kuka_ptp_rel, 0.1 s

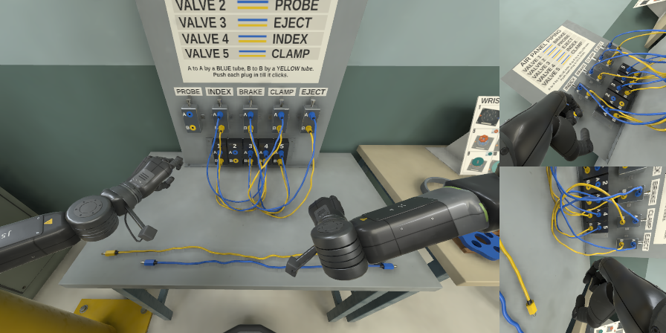R joints 99 42 -115 143 31 -108 69, 381 -227 118, 21 -65 -73, 95 30 1, 13, tips 17 27 106, 17 67 108, 7 43 74, -10 40 66, -21 39 59. L joints 69 76 -83 128 -22 -29 80, 508 224 186, 76 -10 -64, -50 53 -68, 13, tips 17 -27 107, 18 -67 108, 7 -43 74, -10 -40 66, -21 -39 60. Torso joints 264. Base. Head 0 38. Camera 110 1 561, 75 0 -66, 0 -100 0

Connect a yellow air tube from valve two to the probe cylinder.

L: PTP_REL {A1 1.62, A2 -0.06, A3 -1.90, A4 0.61, A5 3.63, A6 -5.81, A7 -1.77}
L: GRIP(13.0)
